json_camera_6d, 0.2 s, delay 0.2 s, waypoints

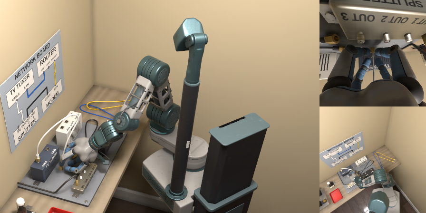R -378 230 1731, -75 52 41, -54 -12 -83, 25, tips 0 -22 158, 22 0 157, 0 22 158, -21 0 158. Base. Camera 1312, 7 -79 -61
{"arm": {"position": [-0.378, 0.230, 1.731], "rotation": [0.380, 0.849, -0.368, -0.540, -0.120, -0.833], "gripper": 0.025, "thumb": [0.000, -0.022, 0.158], "index": [0.022, 0.000, 0.157], "middle": [0.000, 0.022, 0.158], "ring": [-0.021, 0.000, 0.158]}, "base": [0.000, 0.000, 0.000]}

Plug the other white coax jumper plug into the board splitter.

{"arm": {"position": [-0.386, 0.230, 1.733], "rotation": [0.380, 0.848, -0.369, -0.539, -0.121, -0.834], "gripper": 0.025, "thumb": [0.000, -0.021, 0.158], "index": [0.021, 0.000, 0.157], "middle": [0.000, 0.021, 0.158], "ring": [-0.021, 0.000, 0.158]}, "base": [0.000, 0.000, 0.000]}
